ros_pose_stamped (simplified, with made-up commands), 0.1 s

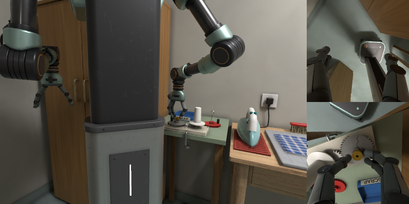R 266 -364 75, 0 0 -100, 88 48 0, 30, tips 0 -24 146, 12 23 146, -12 23 147. L 350 258 159, 0 0 -100, 0 -100 0, 126, tips 0 75 145, 12 -74 147, -12 -74 147. Base. Camera -566 83 315, 93 -34 -17, -34 -94 2
right_pose: {position: {x: 0.2660, y: -0.3643, z: 0.0747}, orientation: {x: -0.509, y: -0.861, z: 0.000, w: 0.000}}
right_gripper: {position: 0.0297}
right_thumb: {thumb_x: 0.0000, thumb_y: -0.0238, thumb_z: 0.1458}
right_index: {index_x: 0.0115, index_y: 0.0230, index_z: 0.1462}
right_middle: {middle_x: -0.0115, middle_y: 0.0229, middle_z: 0.1467}
left_pose: {position: {x: 0.3495, y: 0.2579, z: 0.1585}, orientation: {x: -1.000, y: -0.001, z: 0.001, w: 0.001}}
left_gripper: {position: 0.1261}
left_thumb: {thumb_x: 0.0000, thumb_y: 0.0752, thumb_z: 0.1454}
left_index: {index_x: 0.0115, index_y: -0.0741, index_z: 0.1465}
left_middle: {middle_x: -0.0115, middle_y: -0.0741, middle_z: 0.1465}
base: {forward: 0.0000, left: 0.0000, turn_left: 0.000}

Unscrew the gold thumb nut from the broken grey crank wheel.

right_pose: {position: {x: 0.2655, y: -0.3629, z: 0.0748}, orientation: {x: -0.705, y: -0.709, z: 0.001, w: 0.001}}
right_gripper: {position: 0.0299}
right_index: {index_x: 0.0115, index_y: 0.0237, index_z: 0.1462}
right_middle: {middle_x: -0.0115, middle_y: 0.0233, middle_z: 0.1468}
left_pose: {position: {x: 0.3494, y: 0.2581, z: 0.1585}, orientation: {x: -1.000, y: -0.001, z: 0.000, w: 0.001}}
